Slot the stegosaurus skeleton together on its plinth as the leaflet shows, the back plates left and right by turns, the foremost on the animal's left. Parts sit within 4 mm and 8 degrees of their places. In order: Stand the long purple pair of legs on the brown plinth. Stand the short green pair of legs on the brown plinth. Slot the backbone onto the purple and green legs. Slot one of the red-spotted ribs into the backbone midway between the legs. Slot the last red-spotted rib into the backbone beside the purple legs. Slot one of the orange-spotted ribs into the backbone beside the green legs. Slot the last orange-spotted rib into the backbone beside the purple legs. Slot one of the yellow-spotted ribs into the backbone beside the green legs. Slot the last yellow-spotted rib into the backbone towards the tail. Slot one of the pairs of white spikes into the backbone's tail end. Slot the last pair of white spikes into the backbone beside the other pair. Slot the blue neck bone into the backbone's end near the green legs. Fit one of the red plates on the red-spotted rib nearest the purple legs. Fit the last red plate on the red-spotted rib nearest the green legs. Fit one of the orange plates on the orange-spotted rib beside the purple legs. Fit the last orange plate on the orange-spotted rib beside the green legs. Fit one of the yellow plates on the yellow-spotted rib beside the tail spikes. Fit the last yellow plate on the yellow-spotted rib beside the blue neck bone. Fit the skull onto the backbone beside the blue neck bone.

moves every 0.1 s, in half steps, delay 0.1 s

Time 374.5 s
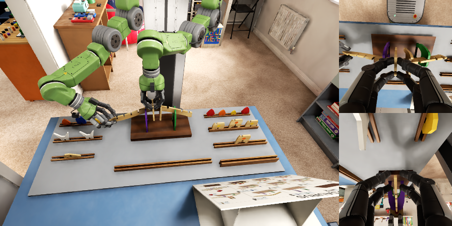C548 R442654376564576507489500599017t518483647i518517647m482516647r482483646e437590438 L488630380500600500599500512001t519508646i518492647m482492647r482509647e528585444

Rt500505500i500494500m500494500r500505500 Lt500502499i500499499m500499499r500501499
Rt500505500i500494500m500494500r500505500 L504496503t500502499i500498499m500498499r500502499
Rt500505500i500494500m500494500r500505500 L506486503500502500500t500505500i500494499m500494499r500506499
Rt500505500i500494500m500498500r500505500 L511476503500506500500t500504501i500495500r500505500
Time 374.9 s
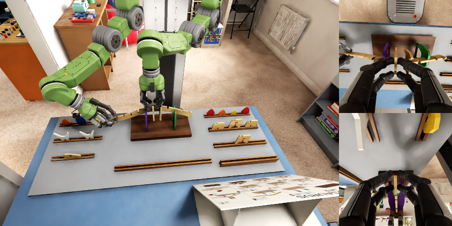C548 R442654376564576507489500599004t518490647i518510647m482510647r482489647e437591438 L488630380500600500599500512006t519511645i518489647m482490647r482511647e528585444

Rt500502499i500496498m500494497r500504498 L523470501500510500500t500502501i500497500m500496500r500503500
Rt500510495i500484492m500482491r500516492 L538472503500516500500t500502501i500497501m500497501r500503501
Rt500513492i500481488m500478488r500520489 L555476503500524500500i500498500r500502500
Rt500505497i500492496m500488495r500510496 L567482504500532500500t500502500
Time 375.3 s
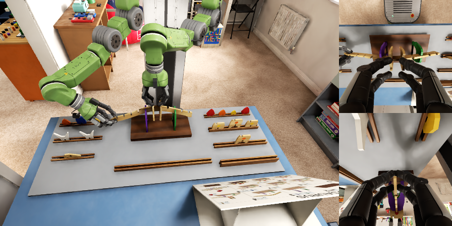C548 R442654376564576507489500599000t518493646i518505646m482508647r482491647e437591438 L492625380500600500600500505014t519515646i518485646m482484646r482515646e530583444

Rt500513493i500481489m500477488r500521489 L576490503500536500500
Rt500522486i500469478m500465476r500533478 L579496504499536498500
Rt500525485i500466475m500462473r500537475 L581502503499536498500
Rr500536475 L581506503502536499500
